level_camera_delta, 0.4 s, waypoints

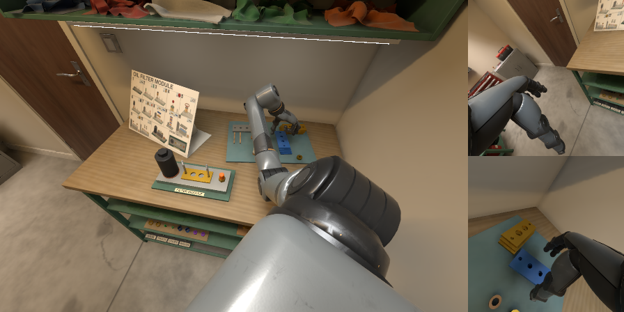R 230 536 636, -1 100 0, 100 1 5, 80, tips 16 -2 124, 28 95 125, 6 95 125, -13 40 66. L -548 369 47, 0 100 0, 74 0 -67, 96, tips 17 13 122, 29 -106 123, 6 -107 125, -18 -107 121. Base. Head -48 48. Camera 623, 0 74 67, 100 0 0

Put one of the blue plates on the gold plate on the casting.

R509509502500504500501t500500500i500499500m500500500r500500499 L500500500 B500500500
